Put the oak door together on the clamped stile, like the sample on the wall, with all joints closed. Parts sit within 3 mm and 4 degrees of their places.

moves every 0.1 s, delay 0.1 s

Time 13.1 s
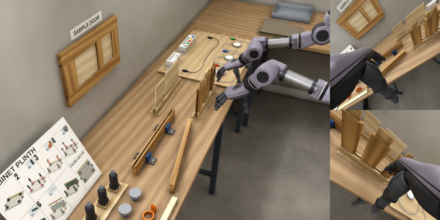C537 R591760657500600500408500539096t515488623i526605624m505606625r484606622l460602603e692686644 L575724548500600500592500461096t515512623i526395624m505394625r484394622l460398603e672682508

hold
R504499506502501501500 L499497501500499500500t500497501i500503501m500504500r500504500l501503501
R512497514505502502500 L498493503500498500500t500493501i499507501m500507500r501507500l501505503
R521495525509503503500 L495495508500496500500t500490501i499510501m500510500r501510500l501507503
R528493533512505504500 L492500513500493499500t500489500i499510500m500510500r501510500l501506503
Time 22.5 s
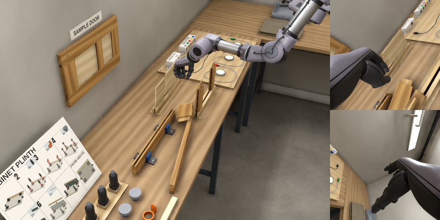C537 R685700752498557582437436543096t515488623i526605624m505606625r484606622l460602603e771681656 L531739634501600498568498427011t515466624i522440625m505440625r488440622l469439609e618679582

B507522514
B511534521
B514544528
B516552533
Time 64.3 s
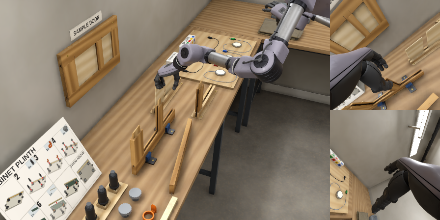C537 R656700732498557582437436543096t515488623i526605624m505606625r484606622l460602603e742681636 L513723591500600499589499454040t515480624i523426625m505426625r487425622l466425609e598668528

L540500539
L540500539500500498500
L540501539
L539501537
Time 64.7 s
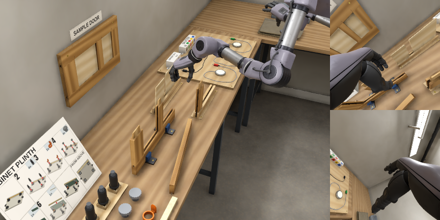C537 R656700732498557582437436543096t515488623i526605624m505606625r484606622l460602603e741681636 L530723607502600499589498455040t515480624i523426625m505426625r487425622l466425609e613682543

L540501537499501499500
L536502534
L528509527
L519517518500500499500
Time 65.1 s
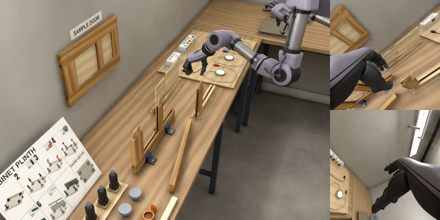C537 R656700732498557582437436543096t515488623i526605624m505606625r484606622l460602603e741681636 L546724621502600499589497454040t515480624i523426625m505426625r487425622l466425609e631691564

L509522508
L503522504
L500514500
hold
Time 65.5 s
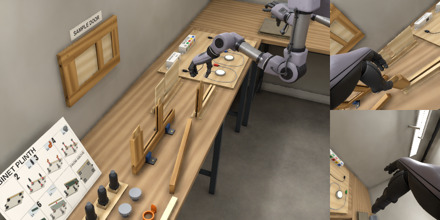C537 R656700732498557582437436543096t515488623i526605624m505606625r484606622l460602603e742681636 L549732625503600498589496454040t515480624i523426625m505426625r487425622l466425609e635691568

hold
L500500500
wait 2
L500500501
hold
L500500501
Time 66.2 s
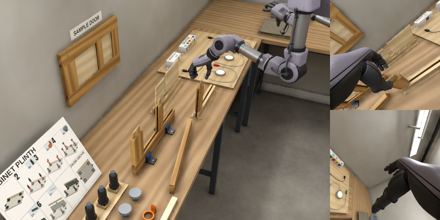C537 R656700732498557582437436543096t515488623i526605624m505606625r484606622l460602603e742681636 L549732625503600499589496454040t515480624i523426625m505426625r487425622l466425609e635691568

hold
hold
L500510500
L501522500
L501535500
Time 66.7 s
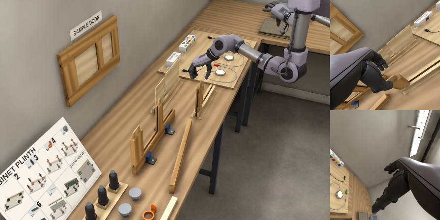C537 R656700732498557582437436543096t515488623i526605624m505606625r484606622l460602603e742681636 L549735625503600498589496454040t515480624i523426625m505426625r487425622l466425609e636691568

L500541500
L500543500
L500541500
L500533500
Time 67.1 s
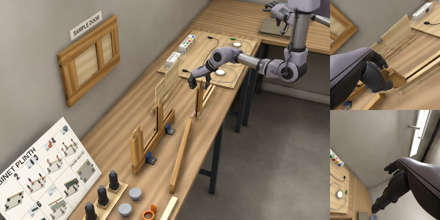C537 R656700732498557582437436543096t515488623i526605624m505606625r484606622l460602603e742681636 L549752625504600498589496454040t515480624i523426625m505425625r487425622l466425609e635691569

L500524500
L501512500
hold
hold
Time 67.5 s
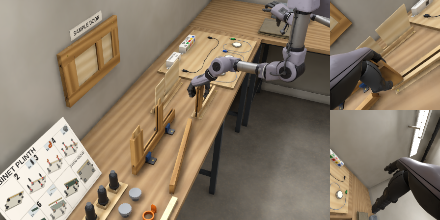C537 R656700732498557582437436543096t515488623i526605624m505606625r484606622l460602603e742681636 L549760625503600499589496454040t515480624i523426625m505425625r487425622l466425609e634691571

hold
Lt500499500i500501500m500501500r500502500l500502500
Lt500495500i500504500m500505500r500505500l501505500
Lt500492500i499508500m500508500r501508500l502508500
Lt500490500i499510500m500510500r501510500l502510500
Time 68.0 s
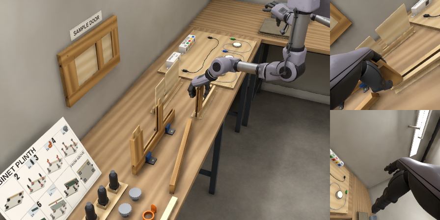C537 R656700732498557582437436543096t515488623i526605624m505606625r484606622l460602603e742681636 L549760625503600499589496454031t515476624i523430625m505430625r487430622l467430609e634691571

Ll501504500
Lt501488497i500505499m500503499r500505500l501504500
Lt503471488i499514495m500508497r500504500l501504500
Lt506456475i498524489m500512494
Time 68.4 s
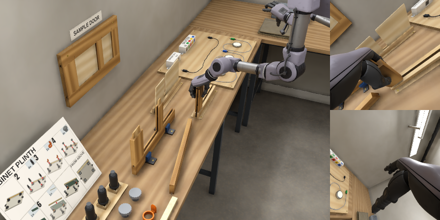C537 R656700732498557582437436543096t515488623i526605624m505606625r484606622l460602603e742681636 L550760625503600498589496454016t516467623i522436625m505437625r488438622l469437609e635691571

L499498500t506456473i498527487m500514494r501508497
L499490500t507456473i498528487m500515494r501509497l500502500
L499480500
L498475500t507457474
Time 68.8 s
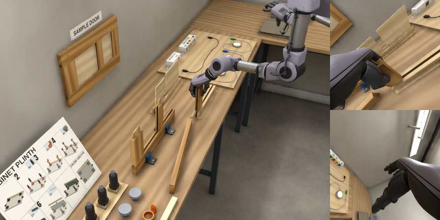C537 R656700732498557582437436543096t515488623i526605624m505606625r484606622l460602603e742681636 L549757625503600499589496454014t515466623i522437625m505438625r488439622l469440609e635691570

L495475498t506460477i498525489m500513494
L485479494t505463480i498523490m500512495r501507497
L475485490t505466483i498521492m500511496
L465487486t505468484i498520492m500510496r500506498
